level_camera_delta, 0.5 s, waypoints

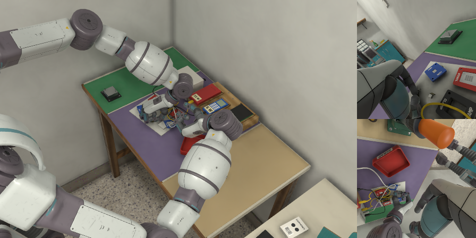R 27 1022 984, -39 6 92, -59 75 -30, 12, tips 21 35 153, 23 81 155, 9 54 93. L -106 1231 1113, -8 100 -2, 97 8 22, 0, tips 24 -46 132, 28 -66 133, 9 -55 81. Base. Camera 1234, 1 74 68, 100 -1 0

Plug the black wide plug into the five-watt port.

R500500500500500500501t500500500i500500500m500500500 L497502497500479498501t500497500i500502500m500500500 B500500500
